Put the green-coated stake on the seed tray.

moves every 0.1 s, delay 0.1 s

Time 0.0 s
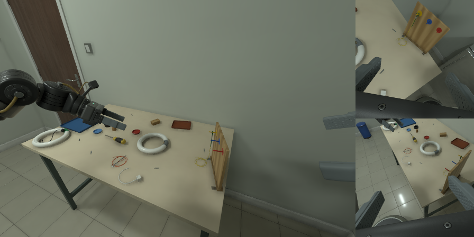C529 R554533294441554559566490575110e648527240 L451568368581555521538477411110e364561310

hold
B500500503
B500500511
B500500522
L498500500 B500500534
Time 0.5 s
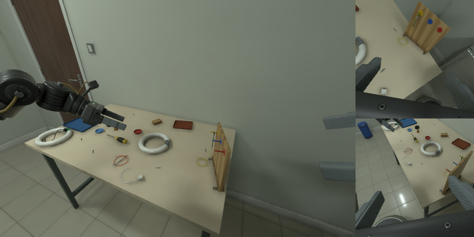C529 R554533294441554560566490575110e647527240 L451568368581555521538477411110e363561310

B500500544
B500500553
R499500500 L499500499 B500500560
R499500500 B500500568
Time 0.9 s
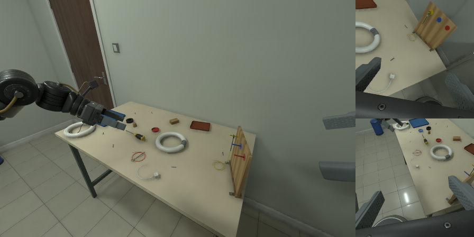C529 R554533294441554559566490575110e648527240 L451568368581555520538477411110e363561310

B500500574
L499500500 B500500579
L498500500 B500500580
B500500582
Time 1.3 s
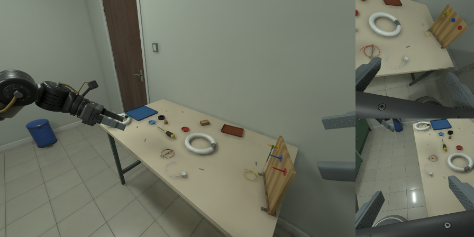C529 R554533294441555559566490575110e648527240 L451568368581555520538477411110e363561309

B500500581
B500500581
B500500577
B500500572
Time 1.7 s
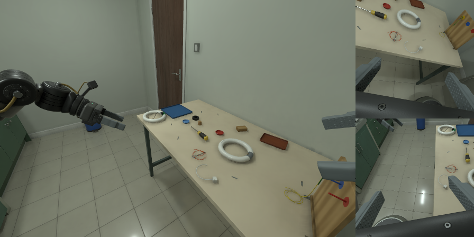C529 R554533294441554559566490575110e647526240 L451568368581555520538477411110e363561309

B500500564
B500500557
L502499499 B500500548
B500500538
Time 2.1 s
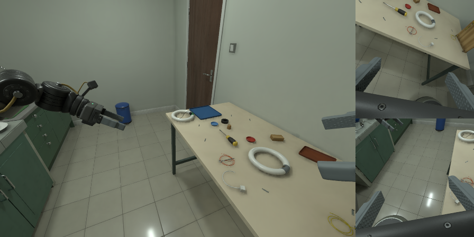C529 R554533294441555559566490575110e648527240 L451568368581555521538477411110e363561309

L502500500 B500500527
B500500516
R502500499 L502500500 B501500507
B506500501
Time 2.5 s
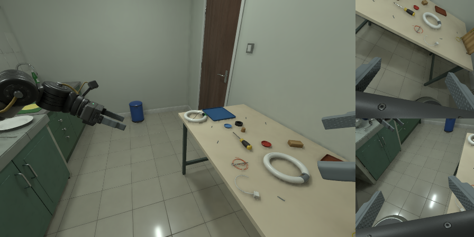C529 R554533294441555559566490575110e648527240 L451568368581555521538477411110e364561310

B514500499
B524500499
B534500499
B542500500
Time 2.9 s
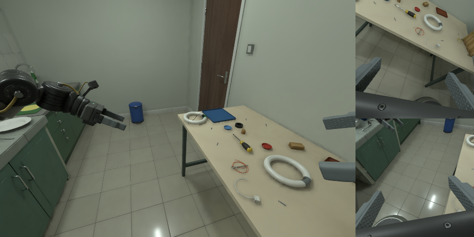C529 R554533294441554560566489575110e648527241 L451568368581555521538477411110e364561310

L501501502 B550500500
B555500500
B561500500
B567500500
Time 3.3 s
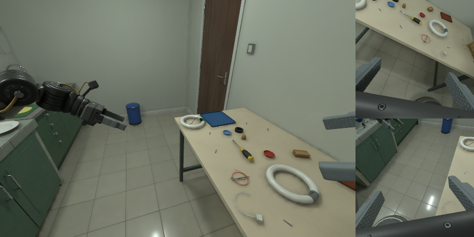C528 R554533294441554560566489575110e648527241 L451568368581555521538477411110e364561311

B569500500
B572500500
B572500500
B572500500
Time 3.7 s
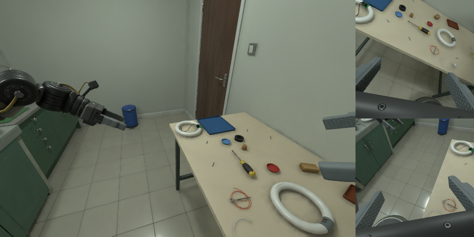C529 R554533294441554559566490575110e648527240 L451568368581555520538477411110e364561310

B569500500
B565500500
B561500500
B555500500
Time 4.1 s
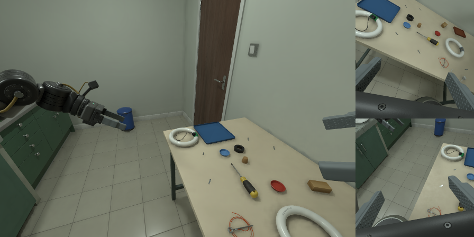C529 R554533294441554559566490575110e648527240 L451568368581555520538477411110e364561310

B547500500
B540500500
B532500500
B522500500
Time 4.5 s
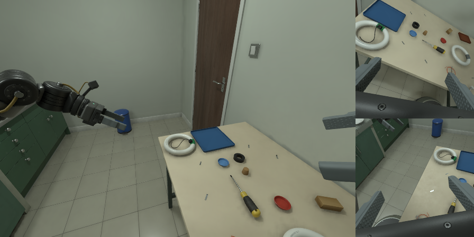C529 R554533294441555559566490575110e647527239 L451568368581555520538477411110e363561309

B513500500
B505500499
B500500493
B499500484
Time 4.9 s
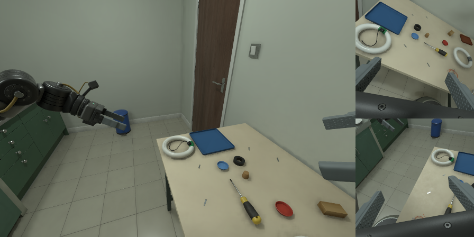C529 R554533294441555559566490575110e648527240 L451568368581555520538477411110e364561310

B500500474
L503500501 B500500465
R502500501 B500500455
R502500499 B500500447
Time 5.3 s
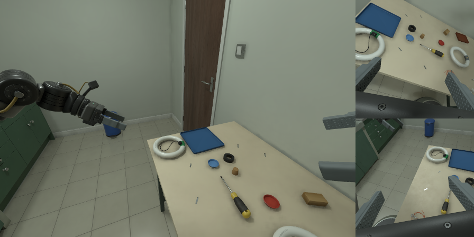C529 R554533294441555559566490575110e648527240 L452568368581555520538477411110e364561310

L501499499 B500500441
B500500434
B500500429
B500500424
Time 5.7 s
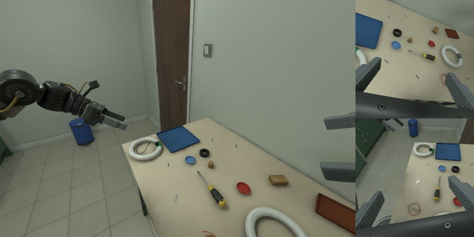C529 R555533294441554559566490575110e648527240 L452568368581555520538477411110e364561310

B500500419
L501499499 B500500418
B500500415
B500500416
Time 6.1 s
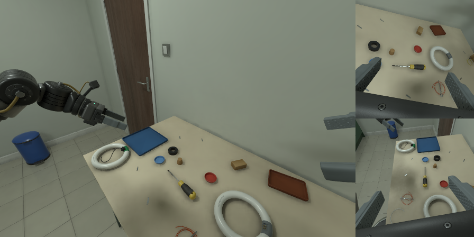C529 R555533294441554559566490575110e648527240 L452568368581555520538477411110e364561311

B500500417
B500500420
B500500422
B500500425
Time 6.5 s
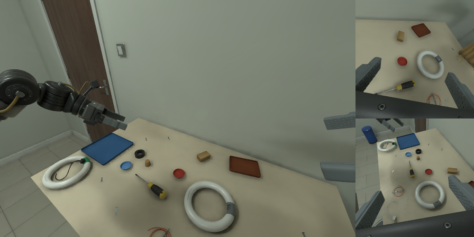C529 R555533294441554559566490575110e648527240 L452568368581555520538477411110e364561310

B500500433
B500500439
B500500445
B500500453
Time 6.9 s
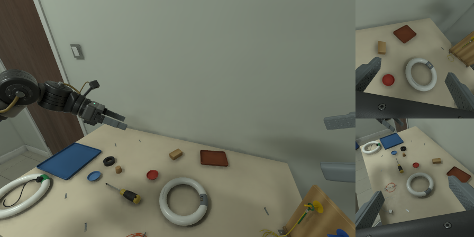C529 R555533294441554559566490575110e648527240 L452568368581555520538477411110e364561311

L499500500 B500500461
B500500471
L498500499 B500500480
B500500490
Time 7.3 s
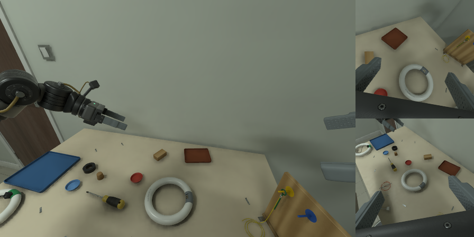C529 R555533294441554559566490575110e648527240 L452568368581555520538477411110e364561310

R498499500 L498500499
hold
hold
hold
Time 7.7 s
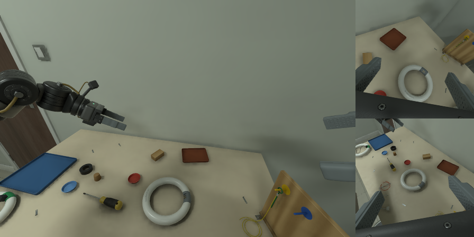C529 R555533294441554559566490575110e648527240 L452568368581555521538477411110e364561310

R502500499 L502500499499499500500
R508500497 L509502496495497499500
R516500494 L518504491490494498492
R527500490 L531506486483489498500
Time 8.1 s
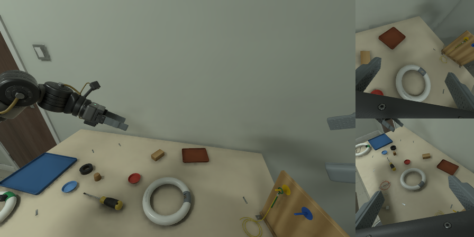C529 R558533292441555559566490575110e650528237 L455569366581556520542470414110e365562311

R536500486 L541508481477485497486
R540500485 L548509479474483497500
R538500486 L549510478473482497495
R529499490 L549511478472481496500
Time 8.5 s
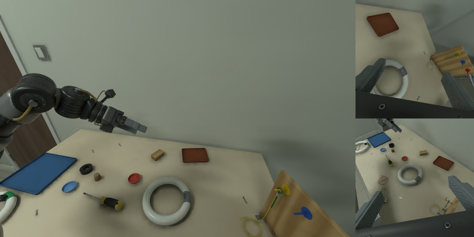C529 R573533287441554560566490575110e655537222 L473573358578559518557442442091e373565322

R519500493 L549511478473481496494e532497531
R509500497 L549510478473481497500e536492531
L549510477473480497494e539488531
R501500500 L549510477473480497500e542488529
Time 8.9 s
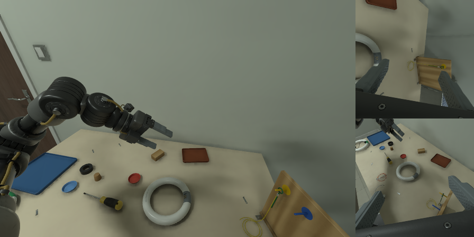C529 R578533285441554559566490575110e656539217 L494577349576563517565425485079e388563334

L550511477473480497494e545485528
L549510478473480498500e550484526
L549510478474479498494e553481523
L548510478474478498500e556481519
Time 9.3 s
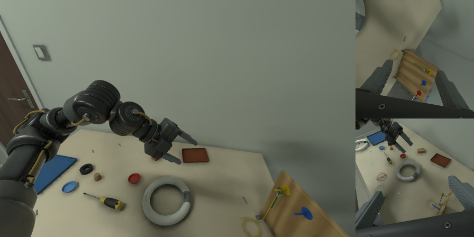C529 R578533285441555559566490575110e656539217 L515582340574566514559426533067e409556345

L548510477474478498495e557484516
L549511477474478498500e561486512
L548510478475478499494e561486508
L549511478475478499500e562490504
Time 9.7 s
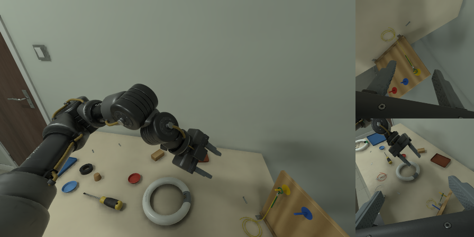C529 R578533285441555559566490575110e656539217 L535586330571569512541445573056e434550350

L548512479476478499495e560495500
L548514480476477499500e557493496
L547516483476477499496e552493493
L543521488477478499500e544505493
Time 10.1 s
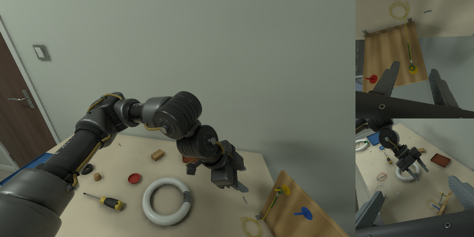C529 R578533285441554559566490575110e656539217 L555592322568572510512475596047e458547349

L538525493479479499500
L528525498484483499500
L518519501489489500500
L508510502494494500500
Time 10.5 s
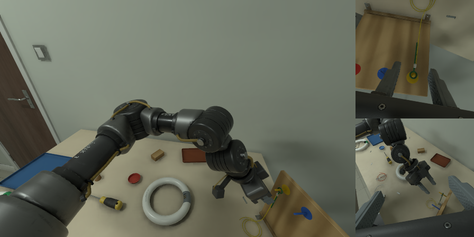C529 R578533285441554559566490575110e656539217 L568602321566575509488498599047e470554347

L502503501
hold
hold
L506505501500501500493
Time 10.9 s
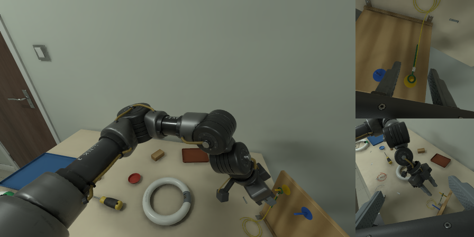C529 R578533285441554559566490575110e656539217 L568603321566575509486500599047e471555347

L512512502500501499483
L517519504
L520521505501500500481
L518520504
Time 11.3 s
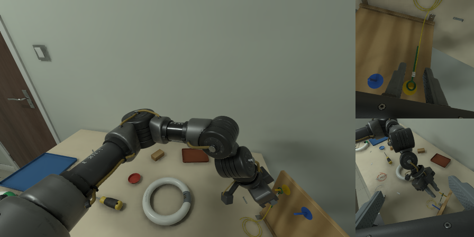C529 R578533285441554559566490575110e656539217 L575609322566574509487500599024e475561345

L515516502
L511512502
L508508502
L504505501
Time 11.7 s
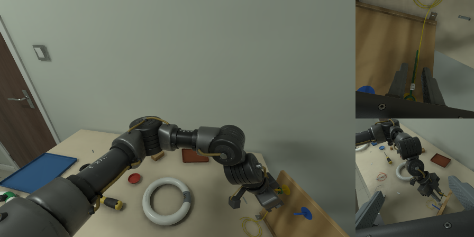C529 R578533285441554559566490575110e656539217 L580615323566574509487500599024e479565344

L501502500500500499497
hold
L499499500500500500476
hold
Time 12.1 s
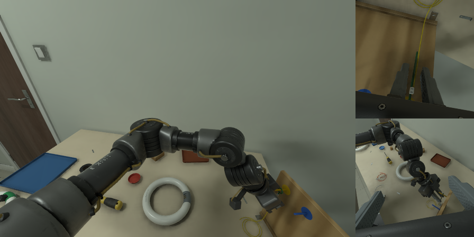C529 R578533285441554559566490575110e656539217 L580615323567574509487500599007e479566344

hold
hold
hold
hold
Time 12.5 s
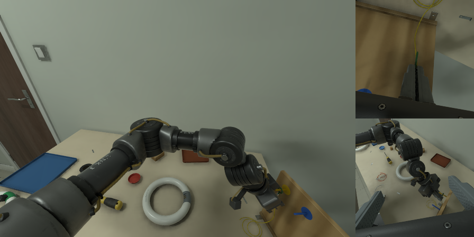C529 R578533285441554559566490575110e656539217 L580615323566574509487500599002e479566344

L500500500
hold
hold
hold
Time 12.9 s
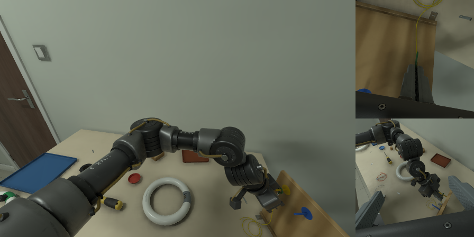C529 R578533285441554559566490575110e656539217 L580615323566574509487500599002e479566344

hold
hold
hold
hold
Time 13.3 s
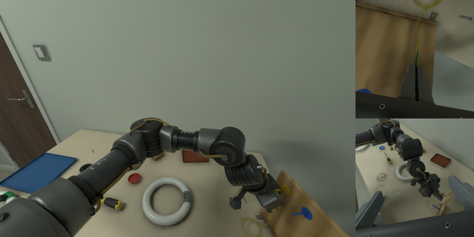C529 R578533285441554559566490575110e656539217 L580615323566574509487500599002e479566344

hold
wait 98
L498498499
L495496499
L488496498
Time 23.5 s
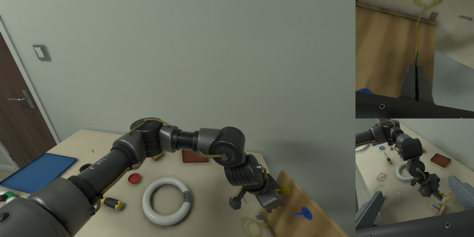C529 R578533285441554559566490575110e656539217 L580615323566574509487500599002e478565344

L482497498
L478497497e484494506
L477495497
L477490497
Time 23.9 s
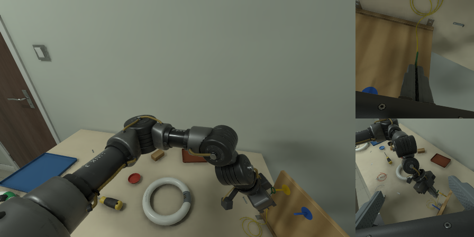C529 R578533285441554559566490575110e656539217 L571613322567574509487499599002e472563346

L480484497
L485471498
L491458499
L496447499
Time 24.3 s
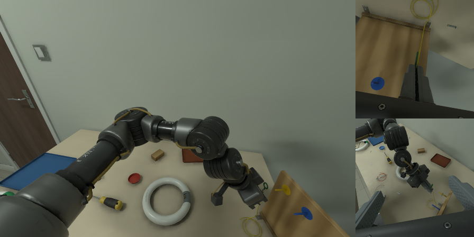C529 R578533285441554559566490575110e656539217 L565602321567574509487500599002e468554348

L499443499501501499500
L501442500503502498500
L501440501506504496500e493458493
L501441500508506495500
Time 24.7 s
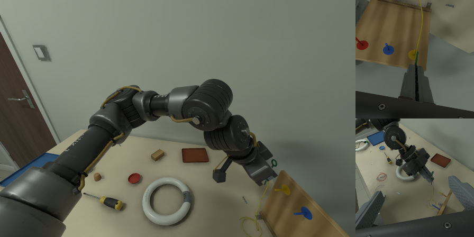C529 R578533285441554559566490575110e656539217 L565578321569572510490496599002e466537345

L500439501511507494500
L501439501513508493500
L501440501515508493500
L501440503516507492500
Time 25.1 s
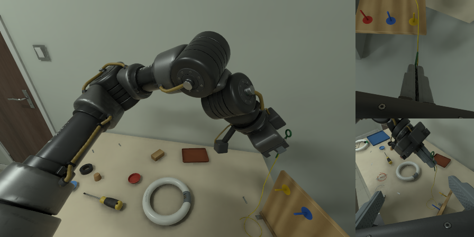C529 R578533285441554559566490575110e656539217 L565553321576563514500478598002e462523342

L500440505517507492500
L498440508517507493500e484473489
L497440511517506494500
L496442514517505494500
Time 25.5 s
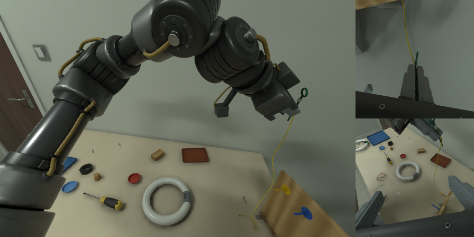C529 R578533285441554559566490575110e656539217 L565528325584551520506455589002e456512337

L495443516517505495500
L494443519517505497500
L493446521517504499500
L492453525517504501500
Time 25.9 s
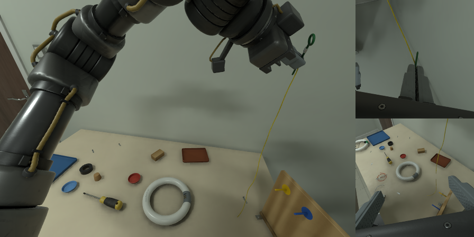C529 R578533285441554559566490575110e656539217 L562504332587542525510435575002e451504332

L490462527517503502500
L488473531516503504500
L488485533516503505500e488493495
L488495535516504505500
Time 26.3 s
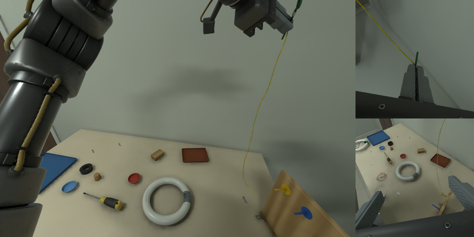C529 R578533285441554559566490575110e656539217 L558493345587540530517420557002e447499329

L487499536516504505500
L486500537515503505500
L486500537515503506500
L486500536515503506500
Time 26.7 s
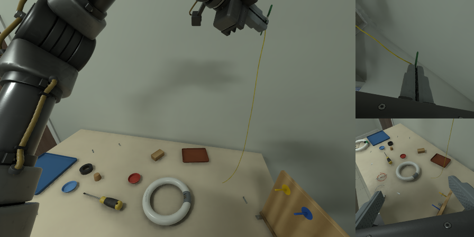C529 R578533285441554559566490575110e656539217 L553492360585540534527411537002e443500330

L486500536516503506500
L486500536516504506500
L486500536515504506500
L486500536515503507500
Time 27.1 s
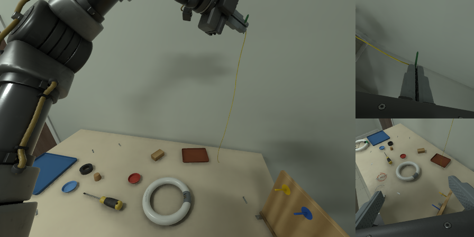C529 R578533285441554559566490575110e656539217 L547492375584539538536408515002e441501331

L487500536515503507500
L487499536515503507500
L487500536515503507500
L487500536515503508500
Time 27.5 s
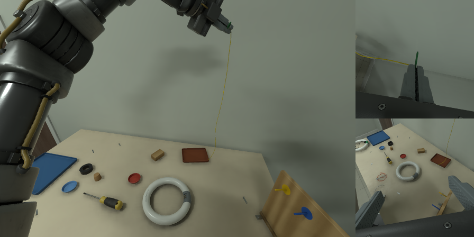C529 R578533285441554559566490575110e656539217 L541492390582539543546411493002e442500330

L487500534515503508500
L488500532515503508500
L489499529514503508500
L491500527514503508500
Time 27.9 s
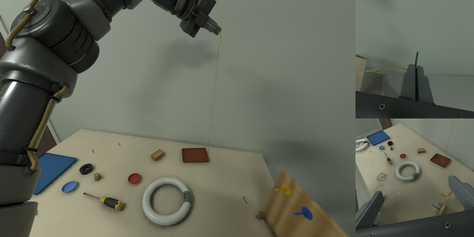C529 R578533285441554559566490575110e656539217 L536493404579539547555421473002e447499329

L492500524514503508500
L492502521514504508500
L492506518514504509500
L494518515514503509500
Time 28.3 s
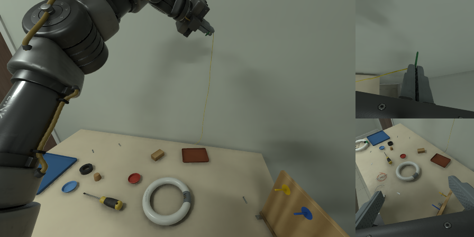C529 R578533285441554559566490575110e656539217 L533494413577539550562436455002e451500329

L495531513514503510500
L495545510512504511500
L496555507510504513500e475515512
L497559504509504514500e481513510
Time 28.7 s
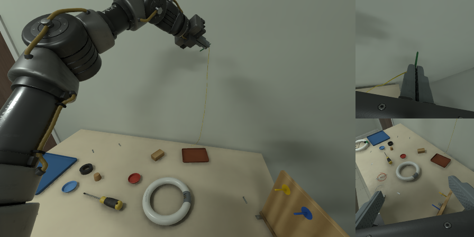C529 R578533285441554559566490575110e656539217 L531511417573542554568456442002e443506334

L498560501508505516500
L499561499507506517500
L499560499506506517500
L498560500505506517500
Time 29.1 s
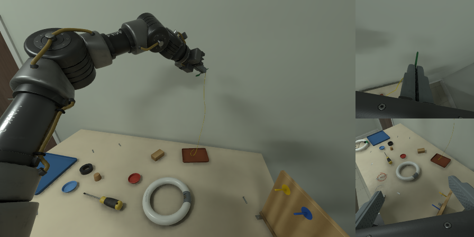C529 R578533285441554559566490575110e656539217 L531536417566552553571479433002e439511338

L498560500504506517500
L499560499502505515500
L499559498500505513500
L498560499498503510500e509516508
